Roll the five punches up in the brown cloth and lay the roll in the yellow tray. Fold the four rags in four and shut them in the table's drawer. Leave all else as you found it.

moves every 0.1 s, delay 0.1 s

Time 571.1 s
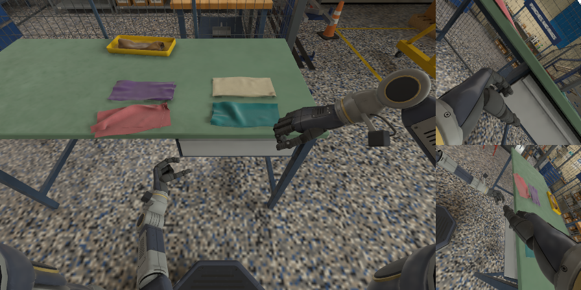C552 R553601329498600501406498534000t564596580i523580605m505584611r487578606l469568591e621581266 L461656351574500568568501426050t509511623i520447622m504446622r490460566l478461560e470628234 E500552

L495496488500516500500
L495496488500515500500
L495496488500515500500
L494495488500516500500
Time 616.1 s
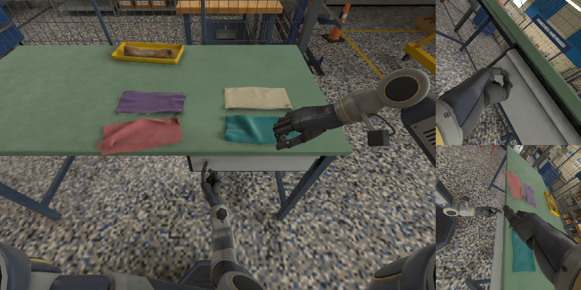C551 R553601329498600501406498534000t564596580i523580605m505584611r487578606l469568591e620581267 L503659344544500590590501456000t533422595i528393622m506460564r490462559l478463554e509600245 E500552

hold
Li500495498
hold
Li501494498
L501500509i501495499
L501500510
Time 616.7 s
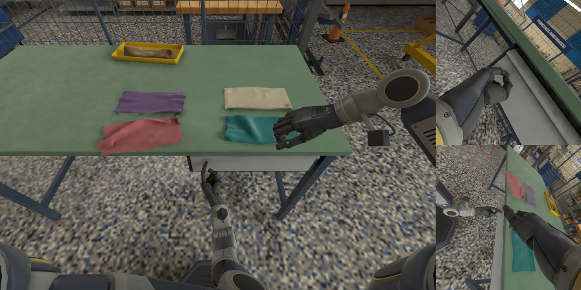C551 R553601329498600501406498534000t564596580i523580605m505584611r487578606l469568591e620581267 L503659344543500590590501457000t533422595i528393622m506460564r490462559l478463554e509600245 E500552

L501500511i501493498
L502500512i501491497
hold
hold
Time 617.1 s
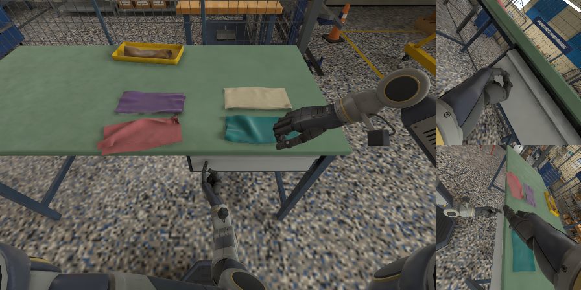C551 R553601329498600501406498534000t564596580i523580605m505584611r487578606l469568591e620581267 L503659345542500591591501458000t533422595i529393623m506460564r490462559l478463554e509600246 E500552

Li501491496
hold
hold
L500499508i501490496
L500499503i501489496
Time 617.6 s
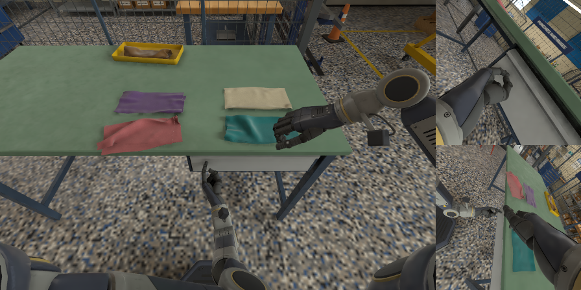C551 R553601329498600501406498534000t564596580i523580605m505584611r487578606l469568591e620581267 L503659345542500591591501458000t533422595i528392622m506460564r490462559l478463554e509600246 E500552

L499500498
L498500494i501491496
L499500490
L500499488i500505502
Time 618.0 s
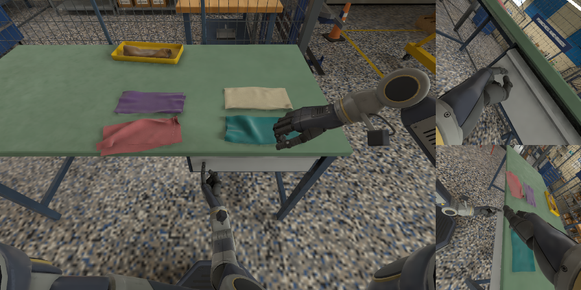C552 R553601329498600501406498534000t564596580i523580605m505584611r487578606l469568591e621581266 L503660340546500589589500454000t533422595i529382618m506460564r490462559l478463554e510600241 E500552

Li499507503
L500499497i499507503
hold
hold
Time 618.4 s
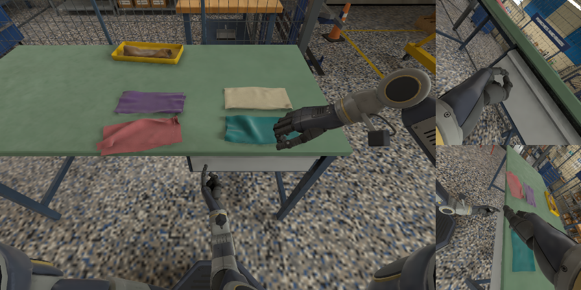C552 R553601329498600501406498534000t564596580i523580605m505584611r487578606l469568591e621581266 L503659339546500589589500454000t533422595i528390621m506460564r490462559l478463554e510599240 E500552

B499500500
B491497500
B477491500
B465487500
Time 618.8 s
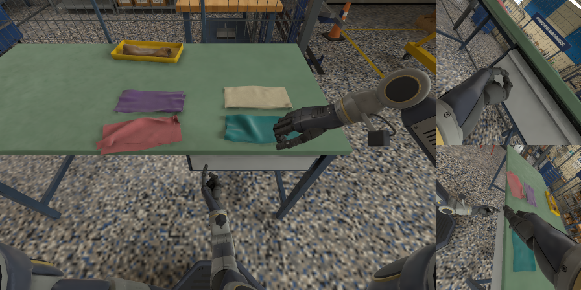C552 R553601328498600500406498534000t564596580i523580605m505584611r487578606l469568591e621581265 L504660338547501589589500453000t533422595i528390621m506460564r490462559l478463554e510599240 E500552

B462486499
B469489499
B484494500
hold
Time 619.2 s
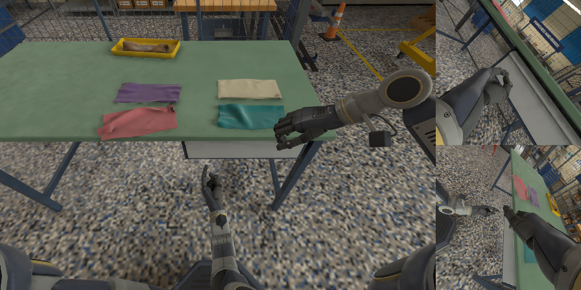C551 R552601330498600502406497534000t564596580i523580605m505584611r487578606l469568591e619581269 L503659341546500589589501454000t533422595i528390621m506460564r490462559l478463554e508600243 E500552

hold
hold
hold
hold
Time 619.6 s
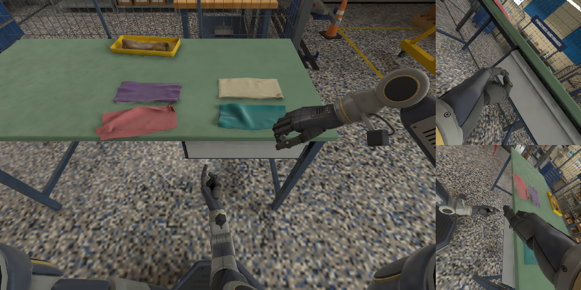C552 R553601329498600501406498534000t564596580i523580605m505584611r487578606l469568591e621581266 L503659339547500589589500453000t533422595i528390621m506460564r490462559l478463554e510600240 E500552

hold
hold
hold
hold
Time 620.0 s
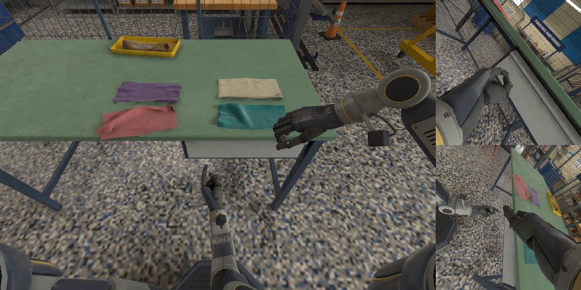C552 R553601329498600501406498534000t564596580i523580605m505584611r487578606l469568591e621581266 L503659339546500589589500454000t533422595i528390621m506460564r490462559l478463554e510599240 E500552

hold
Rt505494504i500502504m500501501
Rt513469520i499509514m500505505r500503503l500501502
Rt500438537i499519518m499512510r500511510l501508509
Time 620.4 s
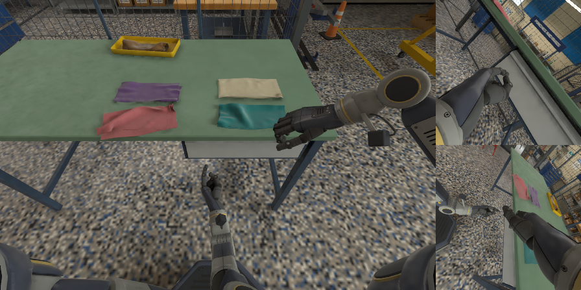C552 R553601329498600501406498534000t573579592i522587616m505588614r487580608l469569593e621581266 L503659339546500589589500454000t533422595i528390621m506460564r490462559l478463554e510600240 E500552

Rt466414540i499526511m499518512r500517513l502523513
Rt446423524i499512505m499516508r501521511l503532508
Rt454452508m500509504r501517506l503526501
Rt473476497i500499501m500503501l502510499
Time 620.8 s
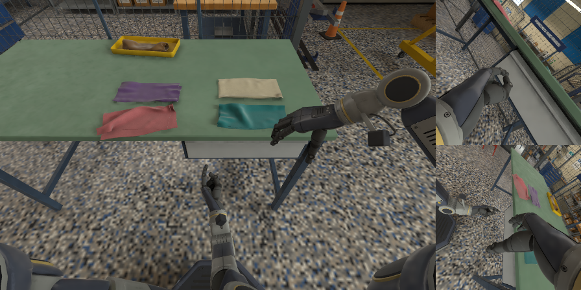C552 R553601329498600501406498534093t527497626i521605624m504605625r488603621l471602603e621581266 L503659339546500589589500454000t533422595i528390621m506460564r490462559l478463554e510600240 E500552

Ri500501500l501502500
Rt494496499r500501500l501501500
hold
Rl500502499
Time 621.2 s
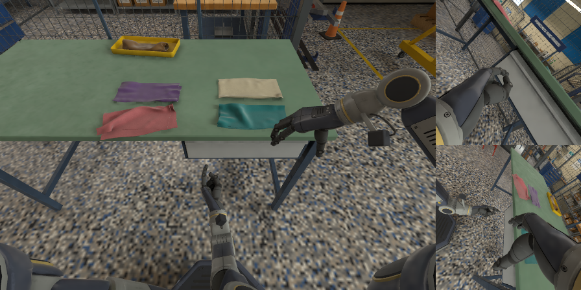C552 R553601329498600501406498534096t516487623i521606624m504606625r488607622l472604603e621581266 L503659339546500589589500454000t533422595i528390621m506460564r490462559l478463554e510600240 E500552

hold
Rt514499499l499494503
Rl497489506
Rt512499499l497488505
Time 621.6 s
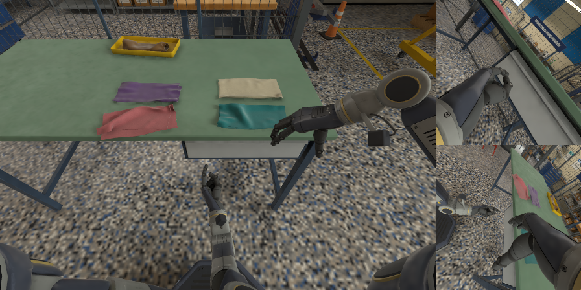C552 R553601329498600501406498534096t528487622i521606624m504606625r488607622l470597606e621581266 L503659339546500589589500454000t533422595i528390621m506460564r490462559l478463554e510600240 E500552

Rt507499500l497488504
hold
Rt505499499l498499500
Rt510500498
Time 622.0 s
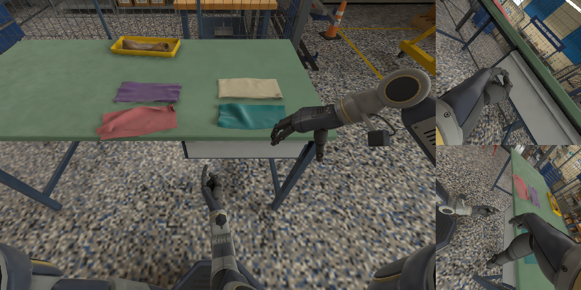C552 R553601329498600501406498534096t533486622i521606624m504606625r488607622l469584611e621581266 L503659339546500589589500454000t533422595i528390621m506460564r490462559l478463554e510600240 E500552

Rt509500499
Rt505500499
Rt506500499
Rt510500498
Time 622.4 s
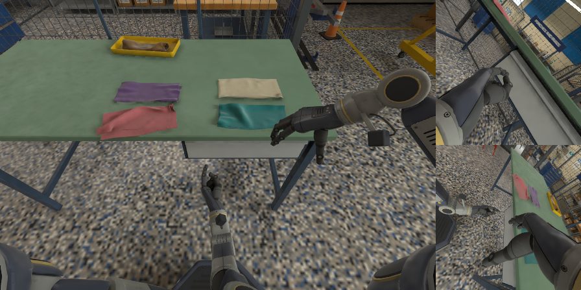C552 R553601329498600501406498534096t542486620i521606624m504606625r488607622l468585611e621581266 L503659339546500589589500454000t533422595i528390621m506460564r490462559l478463554e510600240 E500552

hold
Rt512500496
Rt512501496
hold
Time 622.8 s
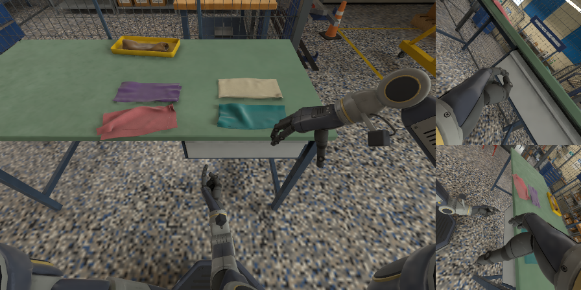C552 R553601329498600501406498534096t557486616i521606624m504606625r488607622l468585611e621581266 L503659339546500589589500454000t533422595i528390621m506460564r490462559l478463554e510600240 E500552

R498499498t510501496
Rt512501494
R498499499t512502494
Rt511502494
